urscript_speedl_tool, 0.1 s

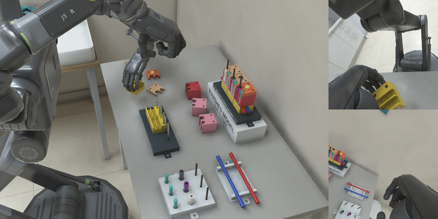R -10 504 726, 0 100 0, 100 0 7, 14, tips 17 25 106, 18 66 107, 6 43 74, -10 40 65, -21 39 59. L -133 937 1175, 0 100 0, 61 0 79, 51, tips 16 -13 124, 21 -80 125, 4 -79 126, -13 -79 121, -28 -76 109. Base. Camera 1037, -1 68 73, 100 1 0

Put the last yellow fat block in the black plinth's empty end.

speedl(in_tool([0.000, 0.000, 0.000, 0.00, 0.00, 0.00]), a=5) # right
rq_move(214) # right
set_thumb([0.000, 0.000, 0.000]) # right
set_index([0.000, 0.000, 0.000]) # right
set_middle([0.000, 0.000, 0.000]) # right
set_ring([0.000, 0.000, 0.009]) # right
set_little([0.000, 0.000, 0.000]) # right
speedl(in_tool([-0.096, -0.065, -0.079, -0.01, 0.01, -1.10]), a=5) # left
rq_move(159) # left
set_thumb([0.000, 0.000, 0.000]) # left
set_index([0.000, 0.000, 0.000]) # left
set_middle([0.000, 0.000, 0.000]) # left
set_ring([0.000, 0.000, 0.000]) # left
set_little([0.000, 0.000, 0.000]) # left
set_base([0.000, 0.000, 0.00])
